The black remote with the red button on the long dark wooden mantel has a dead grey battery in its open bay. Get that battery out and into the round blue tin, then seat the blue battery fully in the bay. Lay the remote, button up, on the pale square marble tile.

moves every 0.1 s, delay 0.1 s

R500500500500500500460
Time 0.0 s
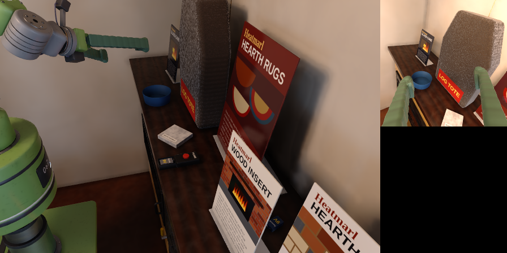C535 R450576463542538582589467469140e340493426

R503506497500502501460
R509516494500506503460
R515527490499510504500
R520536485499514506500
R522540483499516507460
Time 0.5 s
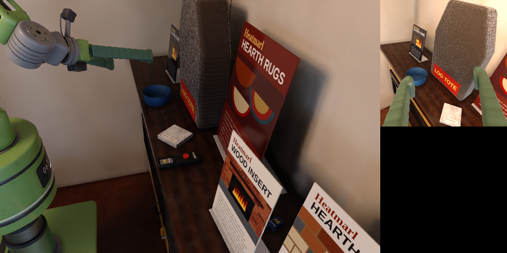C535 R455585460549540577587471460133e343493425

R523541483499516507460
R523542483499517507460
R523542482499517507500
R523541482500517507500
R523542483500517507500
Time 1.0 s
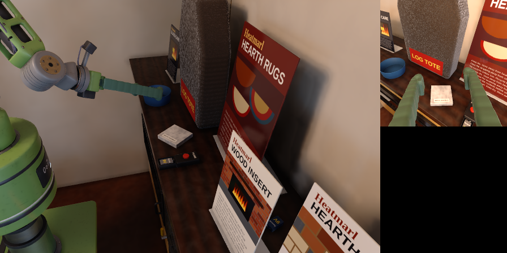C535 R468609450564548560574482435089e355494421

R523542483500517507500
R522541483501518506500
R522541482501518506500
R522542482501517506500
R523541483502517506500
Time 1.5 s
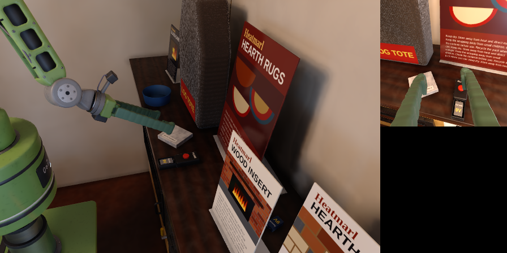C535 R480632440573556539551493414080e374500418

R523540483502518506500
R519533486501515505500
R513524490501511503500
R508513493501507502500
R503505497
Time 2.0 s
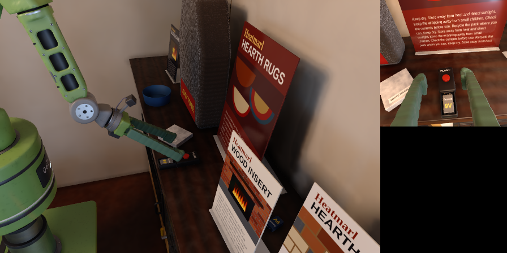C535 R490651433576561522528500404080e393509419

hold
hold
hold
R501501500500500500484
R504508501
R507515502
